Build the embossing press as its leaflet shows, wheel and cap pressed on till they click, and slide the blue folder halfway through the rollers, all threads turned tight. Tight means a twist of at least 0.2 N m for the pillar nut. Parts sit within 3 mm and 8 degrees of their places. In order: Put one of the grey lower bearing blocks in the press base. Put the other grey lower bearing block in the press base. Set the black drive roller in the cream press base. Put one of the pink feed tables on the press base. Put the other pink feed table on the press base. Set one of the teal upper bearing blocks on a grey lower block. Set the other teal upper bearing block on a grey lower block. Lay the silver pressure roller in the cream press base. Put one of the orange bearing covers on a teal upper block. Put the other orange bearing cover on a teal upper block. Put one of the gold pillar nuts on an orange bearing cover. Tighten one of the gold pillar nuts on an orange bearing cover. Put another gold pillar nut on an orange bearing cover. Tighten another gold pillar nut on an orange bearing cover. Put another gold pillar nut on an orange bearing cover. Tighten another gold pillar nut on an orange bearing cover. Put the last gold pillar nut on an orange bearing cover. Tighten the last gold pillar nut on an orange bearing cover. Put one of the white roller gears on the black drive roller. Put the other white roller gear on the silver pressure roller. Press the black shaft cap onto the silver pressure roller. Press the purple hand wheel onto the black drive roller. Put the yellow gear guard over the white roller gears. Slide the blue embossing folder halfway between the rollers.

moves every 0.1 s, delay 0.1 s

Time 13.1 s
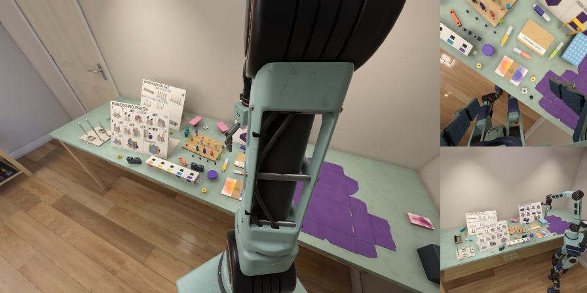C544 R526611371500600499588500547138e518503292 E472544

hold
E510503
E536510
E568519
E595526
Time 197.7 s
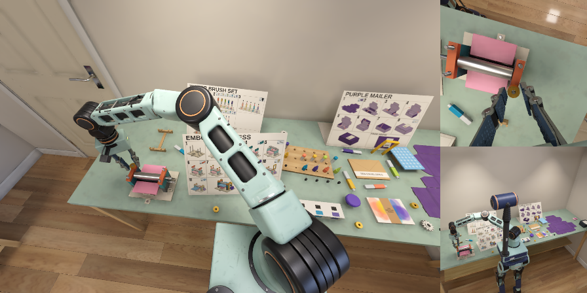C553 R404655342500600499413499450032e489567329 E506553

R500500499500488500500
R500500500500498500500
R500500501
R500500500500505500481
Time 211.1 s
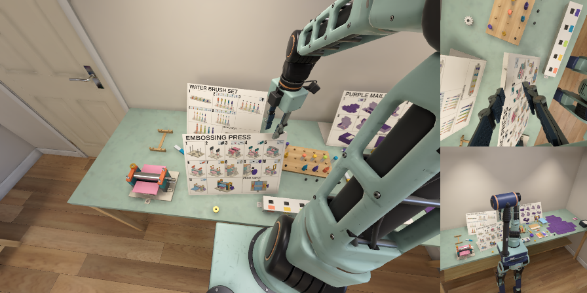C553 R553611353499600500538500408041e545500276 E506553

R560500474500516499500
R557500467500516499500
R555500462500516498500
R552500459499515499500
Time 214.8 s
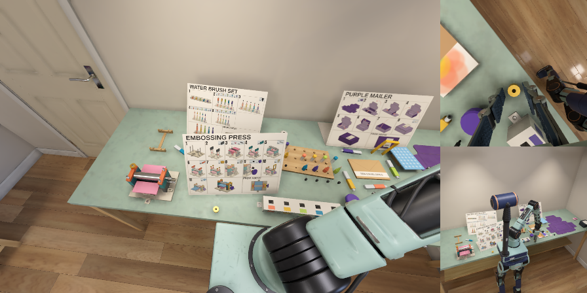C553 R645682289500600500451500413041e606534280 E506553

hold
hold
hold
hold
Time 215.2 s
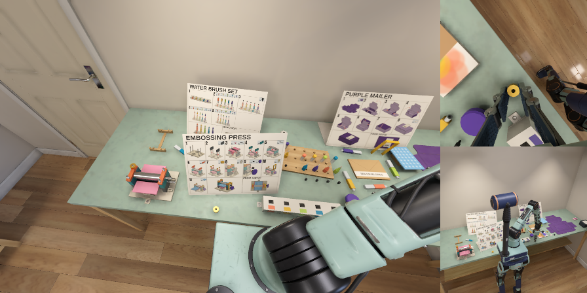C553 R645682289500600500451500413024e606534280 E506553

R500494500
R500483500500500500490
R499468500
R499453501
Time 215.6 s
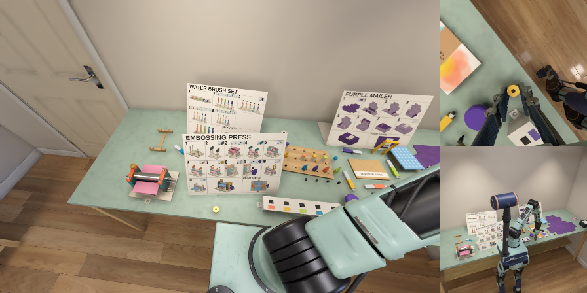C553 R645677289501600500451500413024e604531279 E506553

R497443502500498501500
R494437504500495501500
R488437506500491501500
R481438510500487501500
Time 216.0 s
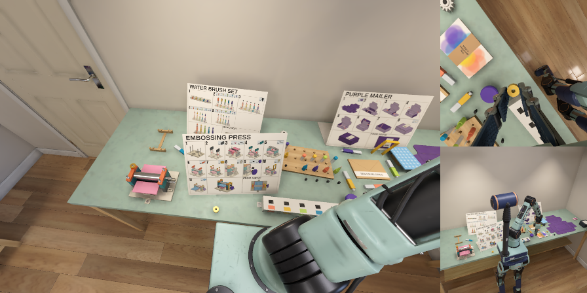C553 R643652290501600501456501410024e590517276 E506553

R473444515500481501500
R464454520499474501500
R458467524499469501500
R455480526499467501500
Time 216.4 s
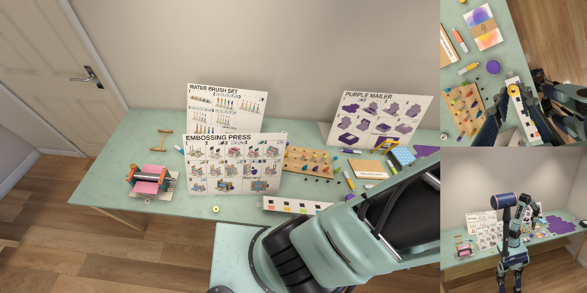C553 R630629297501600501487501401024e569504270 E506553

R455491526500467501500
R454497527500466501500
R454500527500466501500
R454500527500466501500
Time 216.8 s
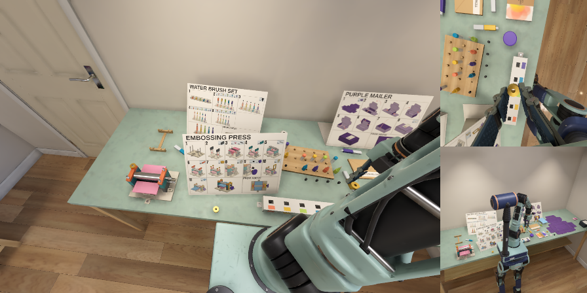C553 R610625308501600500537500407024e556500267 E506553

R455500526500467501500
R454500526500467500500
R455500526500468500500
R454499526500467501500
